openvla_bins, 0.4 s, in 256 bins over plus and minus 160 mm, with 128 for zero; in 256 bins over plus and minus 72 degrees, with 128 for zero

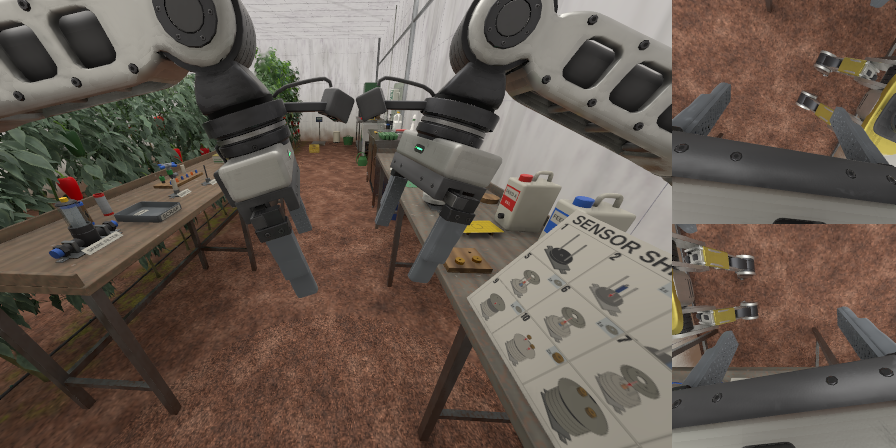R 80 19 281, -27 86 43, -14 -48 87, 110. L -39 28 266, 27 83 50, 14 48 -87, 110. Base. Camera 459, 0 -88 -48

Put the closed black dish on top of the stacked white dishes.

128 128 128 128 128 128 255 128 128 128 128 128 128 255 109 128 128
